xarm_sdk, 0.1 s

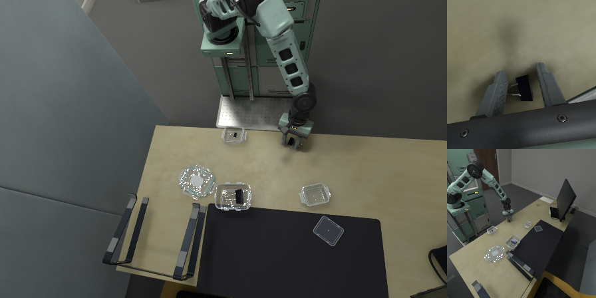R 667 193 17, 35 -12 -93, -31 -95 0, 39. Camera 1060 143 908, -36 -21 -91, -14 97 -17
arm.set_servo_cartesian([666.7, 192.6, 16.6, 179.7, -21.5, -18.2])
arm.set_gripper_position(298)

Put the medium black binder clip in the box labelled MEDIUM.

arm.set_servo_cartesian([666.1, 192.0, 16.7, 180.2, -21.5, -18.4])
arm.set_gripper_position(74)
